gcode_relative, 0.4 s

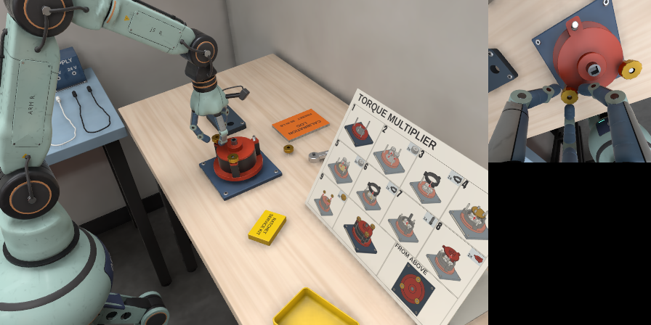R 419 54 101, 1 0 -100, -83 -56 0, 34, tips 0 -25 146, 21 12 147, -22 12 147. Base. Camera 125 -910 791, 27 74 -62, 89 -44 -14

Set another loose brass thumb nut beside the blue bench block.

G91 G1 X0.2 Y-0.4 Z-0.1 A-0.1 B-0.1 C-8.3 S9.6
M100 (thumb) 0.0 4.1 -0.7
M100 (index) -5.2 -2.7 -1.0
M100 (middle) 7.5 -4.1 -1.3
